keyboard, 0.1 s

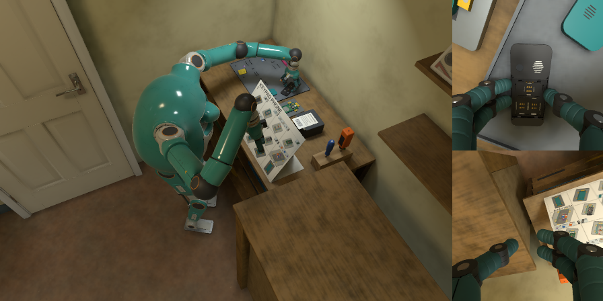R 99 1039 757, 26 97 -1, -12 4 99, 22, tips 0 -20 145, 12 19 146, -12 19 147. L 331 1429 1466, 0 100 1, -77 -1 63, 38, tips 0 28 146, 12 -27 146, -12 -27 146. Base. Camera 2275, -2 82 58, 100 3 0

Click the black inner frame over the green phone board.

-
